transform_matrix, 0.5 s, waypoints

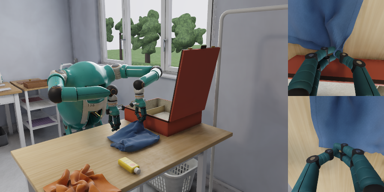R 485 -79 78, 4 0 -100, 100 1 4, 0, tips 0 -1 141, 12 2 145, -12 -1 144. L 481 131 83, 4 1 -100, -100 -1 -4, 0, tips 0 6 145, 12 -9 146, -12 -6 147. Base. Camera 1625 -822 624, -73 63 -25, 65 76 -1
right matrix: -0.006 0.999 0.037 0.485 1.000 0.006 0.004 -0.079 0.004 0.037 -0.999 0.078; gripper: 0.000; thumb: 0.000 -0.001 0.141; index: 0.012 0.002 0.145; middle: -0.012 -0.001 0.144
left matrix: 0.005 -0.999 0.045 0.481 -1.000 -0.005 0.007 0.131 -0.006 -0.045 -0.999 0.083; gripper: 0.000; thumb: 0.000 0.006 0.145; index: 0.012 -0.009 0.146; middle: -0.012 -0.006 0.147
base: 0.000 0.000 0.000

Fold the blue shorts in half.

right matrix: -0.015 0.999 0.038 0.448 1.000 0.015 -0.004 -0.076 -0.005 0.038 -0.999 0.060; gripper: 0.048; thumb: 0.000 -0.033 0.144; index: 0.012 0.032 0.147; middle: -0.012 0.032 0.147
left matrix: 0.005 -0.999 0.044 0.481 -1.000 -0.005 0.007 0.131 -0.006 -0.044 -0.999 0.083; thumb: 0.000 -0.022 0.128; index: 0.012 0.013 0.135; middle: -0.012 0.018 0.134
